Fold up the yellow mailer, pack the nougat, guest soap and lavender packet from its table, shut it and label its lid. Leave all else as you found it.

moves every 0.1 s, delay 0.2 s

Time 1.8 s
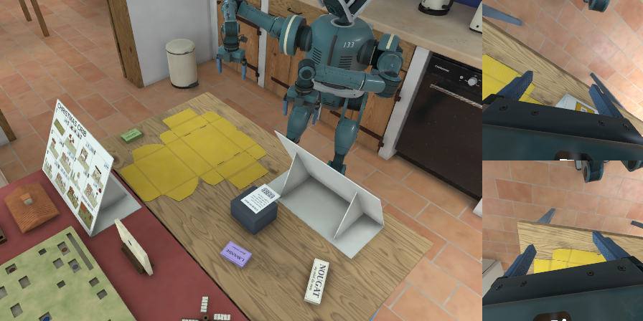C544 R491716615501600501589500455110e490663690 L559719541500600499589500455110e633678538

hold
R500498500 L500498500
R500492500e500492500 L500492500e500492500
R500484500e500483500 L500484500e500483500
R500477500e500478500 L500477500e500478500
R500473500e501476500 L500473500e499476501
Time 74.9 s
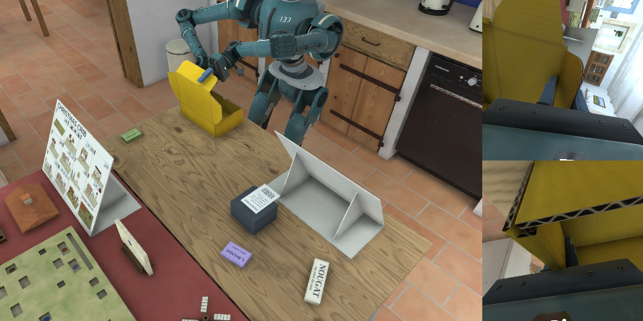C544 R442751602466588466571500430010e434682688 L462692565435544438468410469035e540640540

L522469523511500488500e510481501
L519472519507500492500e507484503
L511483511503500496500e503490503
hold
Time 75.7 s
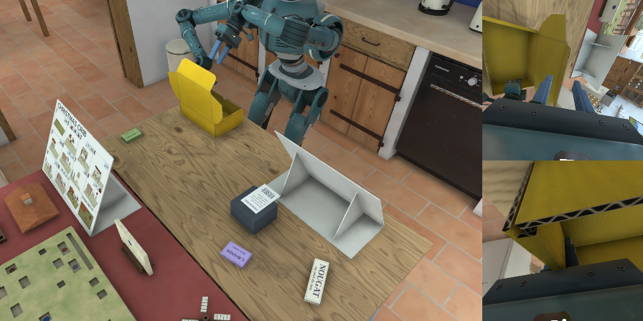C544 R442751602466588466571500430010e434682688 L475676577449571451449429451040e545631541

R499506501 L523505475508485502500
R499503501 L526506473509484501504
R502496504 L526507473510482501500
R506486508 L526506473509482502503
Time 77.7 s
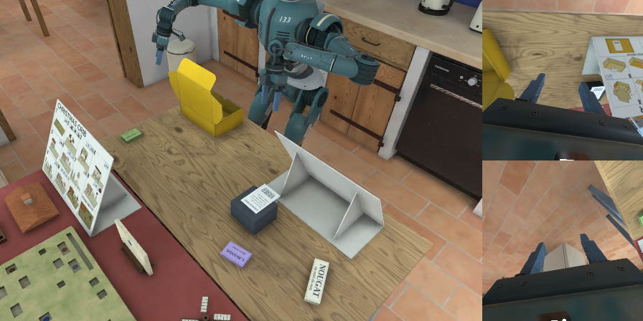C544 R399713645469595494514498401071e442665720 L530701530491596475556484418070e609657523

R459521538501509498500e500500502 L526521484510482502500
R460521538501508498504e499500498 L526521484509483502504
R462518536501508499500 L523518486508485501500
R467518532501507499500 L519515488507487501500
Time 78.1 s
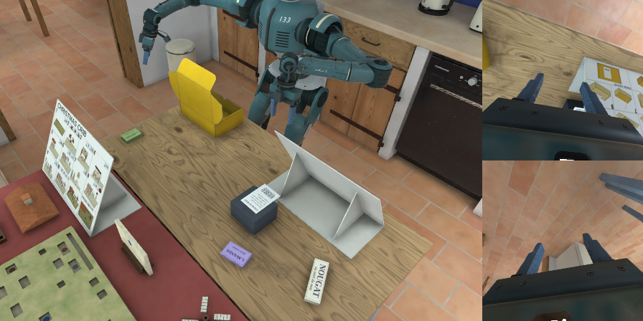C544 R381722662473596499501499400080e443665721 L541710523494599487576496435075e621661528

R479511518501504499500 L511509493504492501500
R493503505 L504503497
hold
R501500499500500501500 L500500500
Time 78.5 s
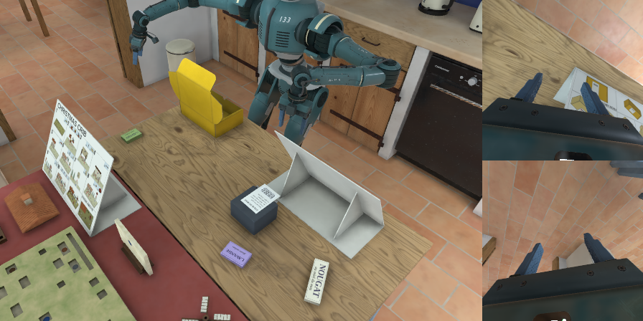C544 R370728672475597502493500400080e441667719 L547715519494600495585503447075e626662530

hold
hold
hold
hold
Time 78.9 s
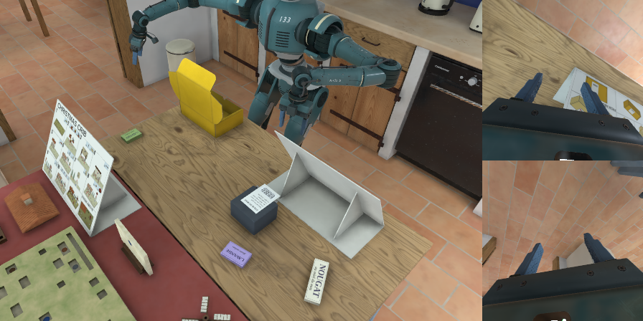C544 R370728672474597502493500400080e441667719 L548715519494600494585502447075e626662530

hold
L501499501
hold
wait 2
B499500503
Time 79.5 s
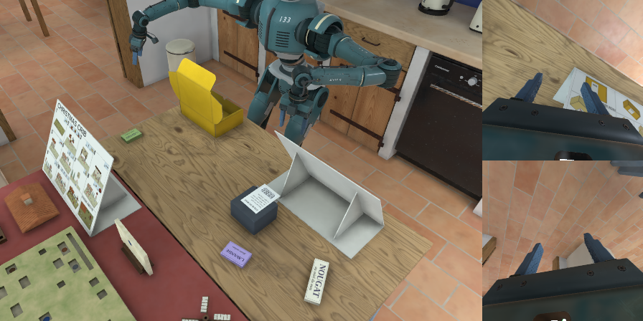C544 R370728672474597502493500400080e441667719 L548715519494600494585502447075e627662530

B498497510
B497494521
B497490533
B495487544
B494484553
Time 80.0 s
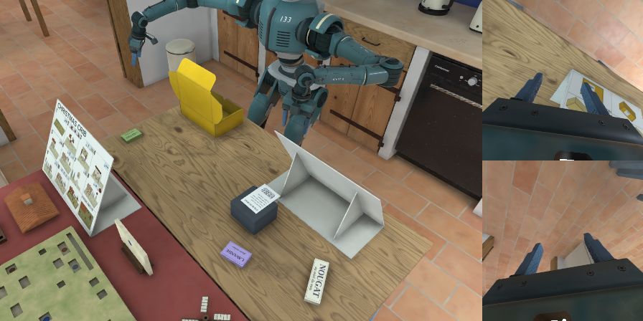C544 R368728666474597501497500400080e437667715 L553715521494600494587502451075e633662537

B493482561
B493480568
B492479572
B492478577
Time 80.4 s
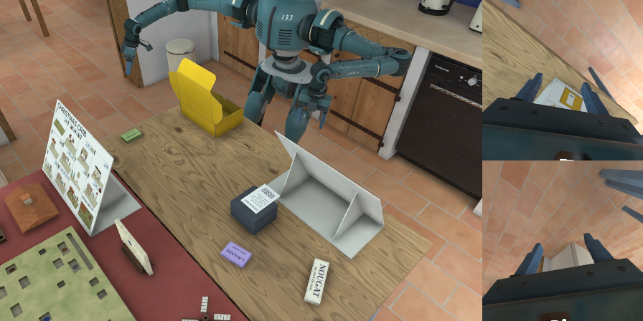C544 R365728641474597496514500401080e423667699 L571715529495600493594502466075e648662560

B492477579
B492477579
B492477576
B492478573
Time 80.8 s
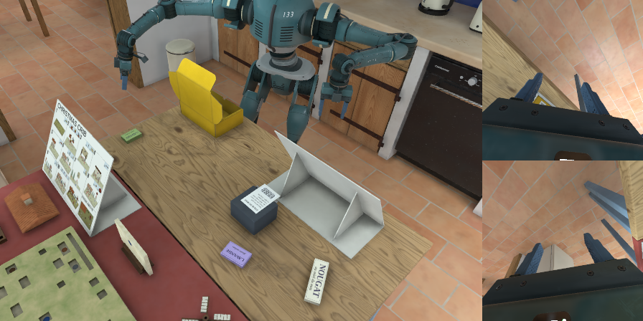C544 R367728606476597491537500407080e410667676 L594715544497600492599503489075e661662593

B492480569
B493482563
B494484555
B495487545
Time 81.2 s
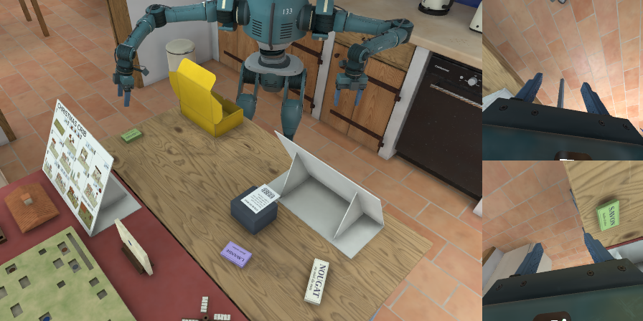C544 R376728575478597486556500417080e404667653 L611715564498600492599503511075e666662625

B496490535
B497493524
B498496513
hold
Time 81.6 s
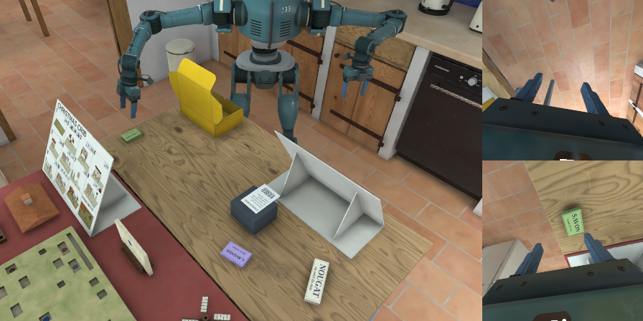C544 R384728559480597483565500424080e402667642 L618715575499600491597503522075e666662639

hold
hold
hold
hold
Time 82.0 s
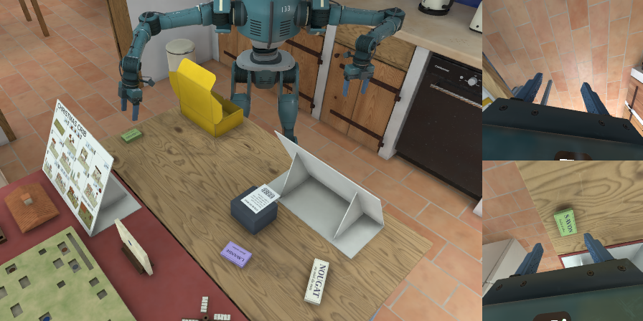C544 R386728556481597483567500426080e402667640 L620715578500600492597502525075e666662642

R500515496500499500500
R500530492500498500500
R500537490500498500500
R500534491500498500500
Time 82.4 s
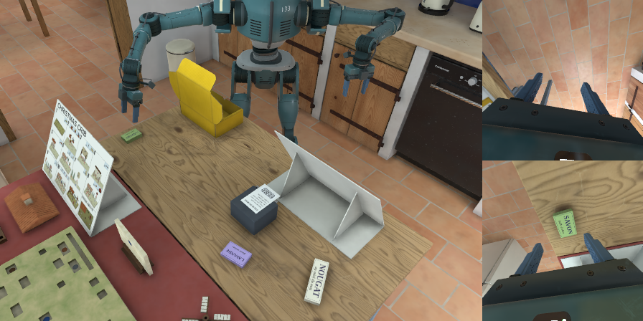C544 R386734554481597483568500427080e403668638 L620715578500600492597502525075e666662642

R500528494
R498522497
R497520498
R498518498
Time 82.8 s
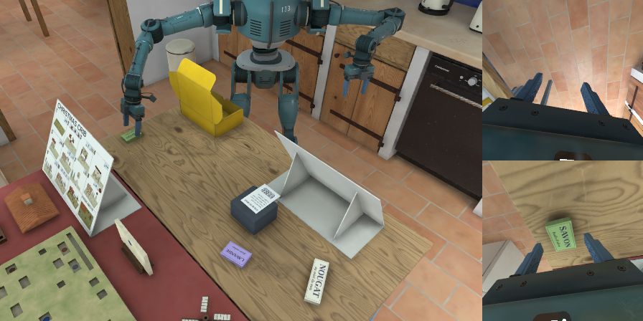C544 R386745551481597482569500428080e405672633 L620715578500600492597502525075e666662642

R499511498
hold
hold
R500499501500500500460
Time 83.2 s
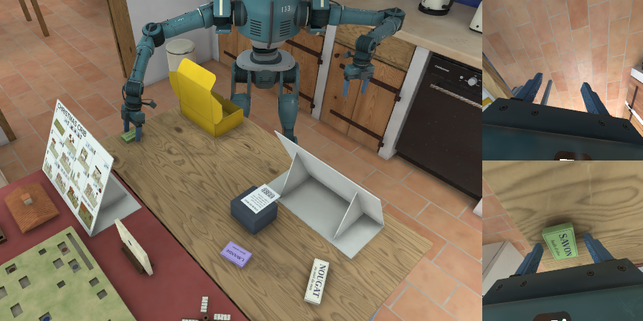C544 R385752550481597482569500428080e406675631 L620715578500600492597502525075e666662642

R500500500500500500460
R500500500500500500460
R500500500500500500460
R500500500500500500460
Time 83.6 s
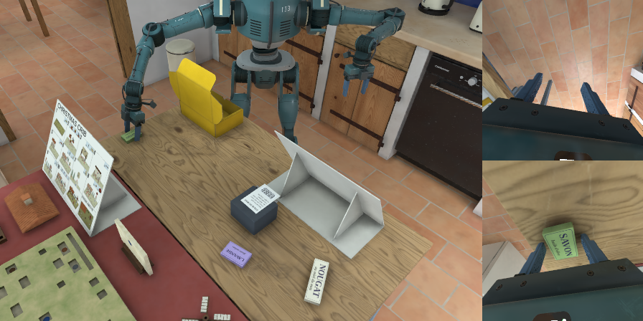C544 R385752551481597482569500428059e406675631 L620715578500600492597502525075e666662642

R500500500500500500460
R500500500500500500490
R500500500500500500490
R500500500500500500490
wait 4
R500481500
R502460500
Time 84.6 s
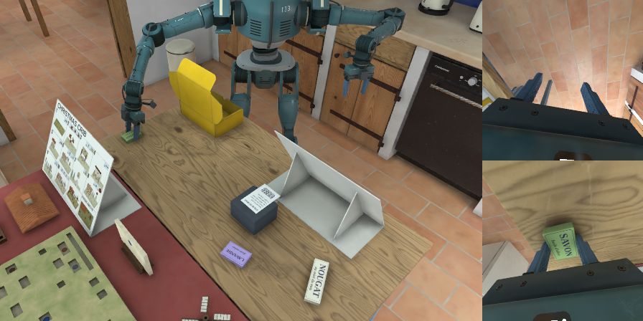C544 R385752551481597482569500428049e406675631 L620715578500600492597502525075e666662642

R512448499
R523446498e496483506
R530446497e497482504
R533447497
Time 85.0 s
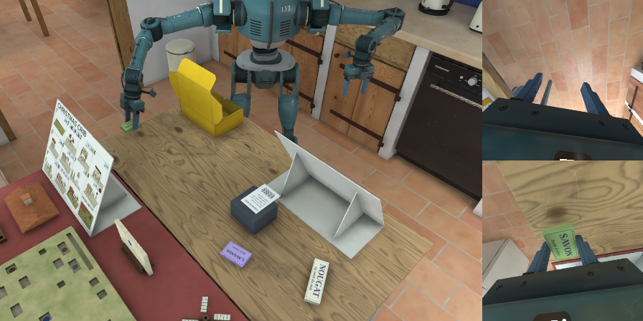C544 R390732550481597482569500428049e404669635 L620715578500600492597502525075e666662642

R535449497
R537448497
R537448497
R536448497
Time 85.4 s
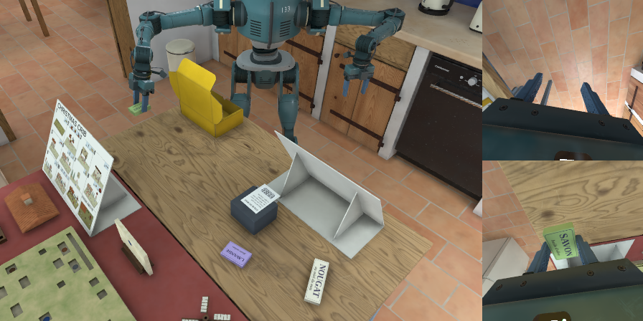C544 R405709549481596482569500428049e404663633 L620715578500600492597502525075e666662642

R537448496500500499500
R537450497
R541454498e513482478
R546459500e515482477
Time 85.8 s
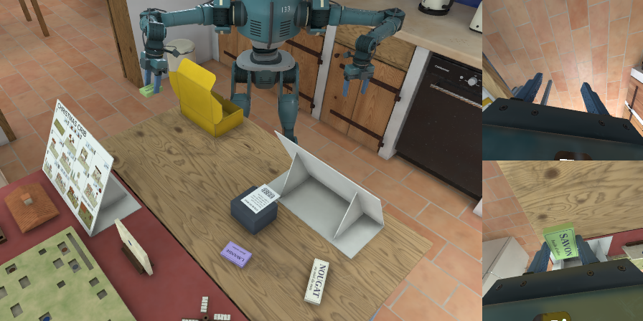C544 R420687548481597482569500428049e408657626 L620715578500600492597502525075e666662642

R554469502e516479479
R559480503e517472483
R561489505e518469486
R562496507e520473485
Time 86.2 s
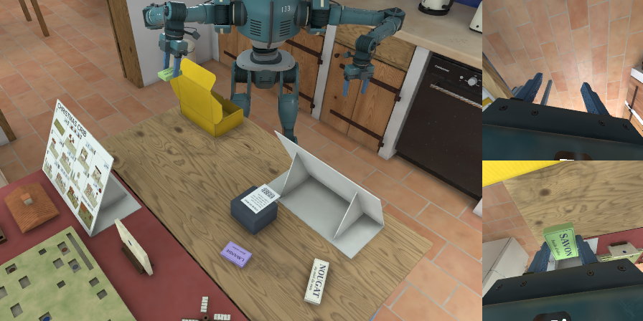C544 R439674549481596482569500428049e413651619 L620715578500600492597502525075e666662642

R563499507e523477483
R562499507e527481480
R563499507e531479480
R563500507e534480480
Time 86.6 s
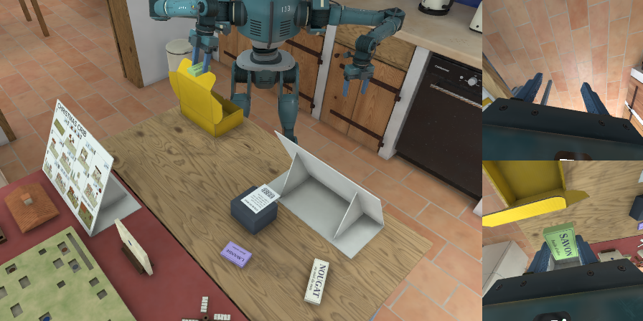C544 R469672553481596482569500427049e425637610 L620715578500600492597502525075e666662642

R562501508e536486479
R558507511e535493480
R540524516e519503487
R518540521e500512494
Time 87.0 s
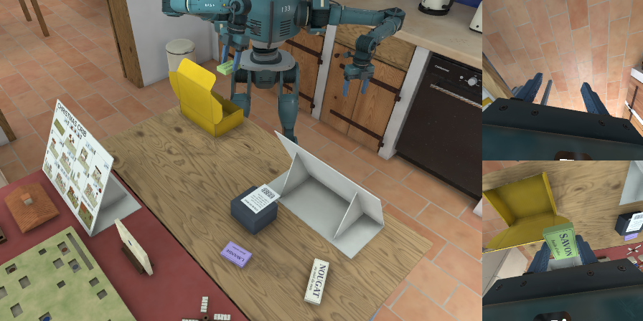C544 R496673557480596482569500427049e440631601 L620715578500600492597502525075e666662642

R494549522e482520501
R478551521e471523508
R471552521e468525512
R471551521e469525514
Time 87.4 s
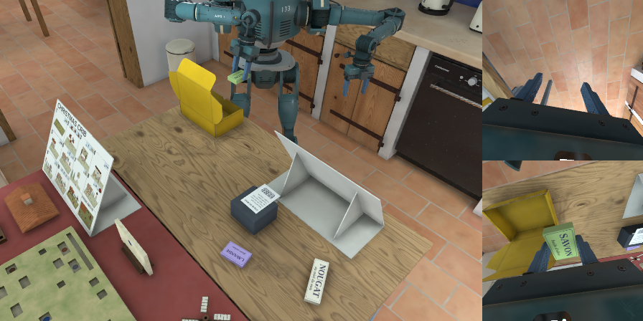C544 R498690565481596482569500428049e439635600 L620715578500600492597503525075e666662642

R471551521e470531515
R471552521e474531516
R473553518
R476553514
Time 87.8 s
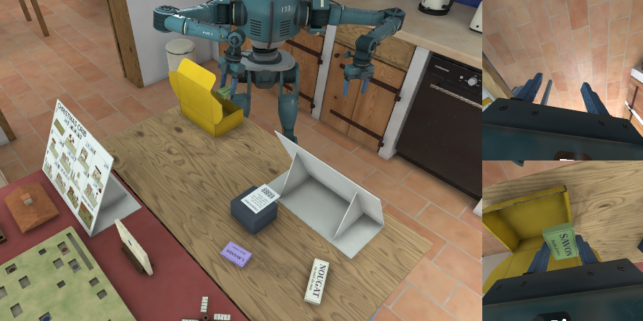C544 R485712574481597482569500428049e426647605 L620715578500600492597503525075e666662643

R482555506
R489553499
R494541496e504516496
R497529497
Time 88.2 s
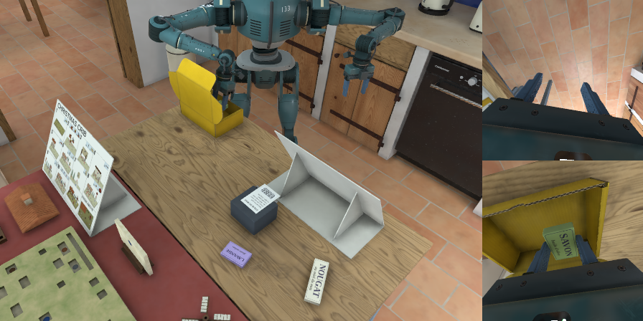C544 R475738578481597483569500428049e418662611 L620715578500600492597502525075e666662643

R499522498
R499520499500500500513
R499511499
hold
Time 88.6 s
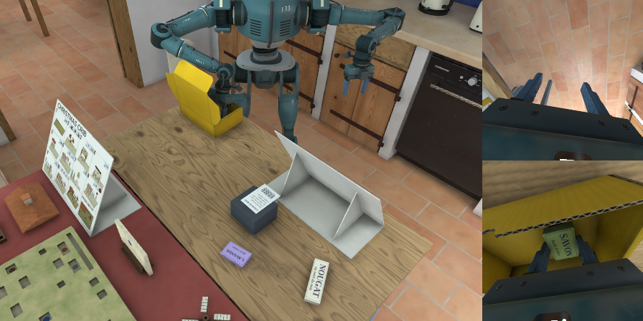C544 R474750577481597482569500428050e419667609 L620715578500600492597502525075e666662643

R500500500
hold
hold
R504480503
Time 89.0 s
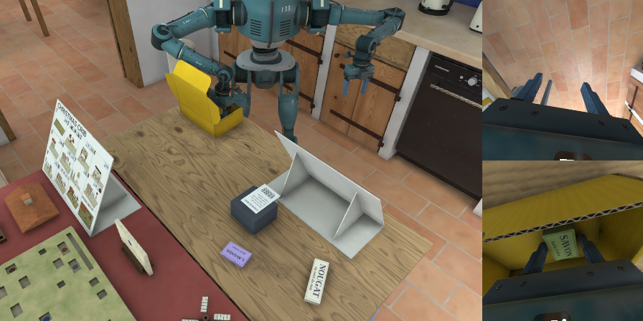C544 R474751577481597482569500428062e419667609 L620715578500600492597502525075e666662642

R508459507
R510445509e496474504
R509441510500500500503e497469504
R506437507
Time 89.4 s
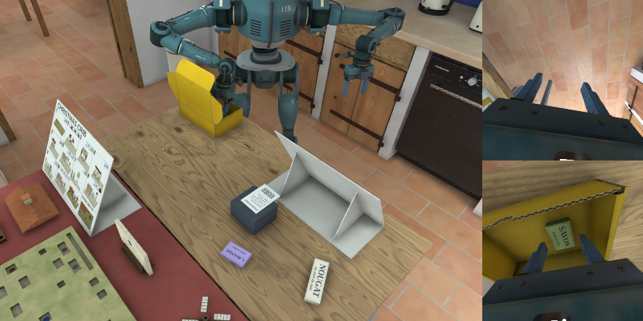C544 R476739579481597482569500428062e419664610 L620715578500600492597502525075e666662642

R502436505500500500505
R499437503
R498436502501500500508
R498437502e502472509
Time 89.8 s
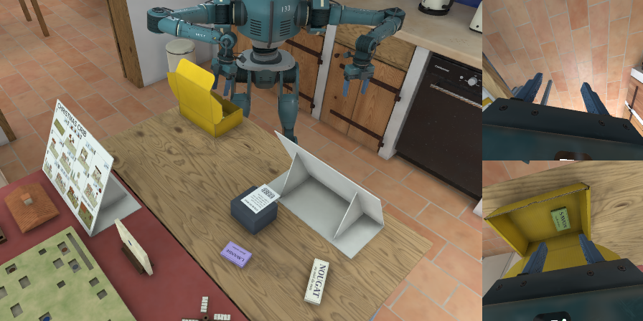C544 R478709582482597481569499428066e417649614 L620715578500600492597502525075e666662642

R497437502500500501503e502472510
R490438503e499476514
R479444504501500500504e493482521
R461462505e482497531
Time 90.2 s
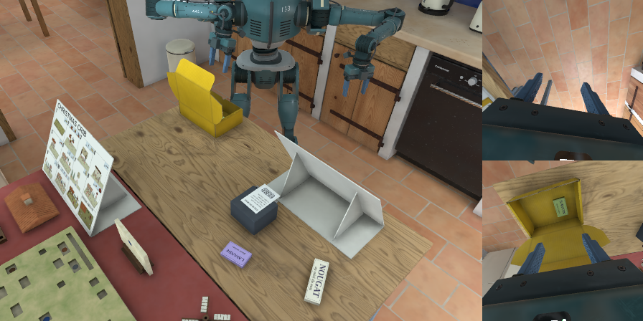C544 R476682583481596481569499428073e416638619 L620715578500600492597502525075e666662642

R446480506500500500503
R438496507
R436505507
R436508506
